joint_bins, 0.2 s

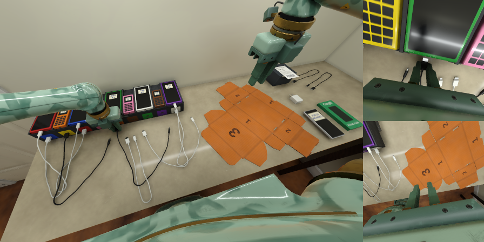R joints 127 71 -95 121 152 -128 97, 408 -327 1033, 0 -1 -100, 1 -100 1, 21. L joints 103 36 -114 96 109 -77 82, 527 186 792, 3 -1 -100, -1 -100 1, 15. Torso joints 245. Base. Camera 175 -20 1267, 54 -16 -83, -28 -96 0

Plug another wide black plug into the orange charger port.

128 128 128 128 128 128 128 48 128 126 129 124 130 127 126 16 128 128 128 128
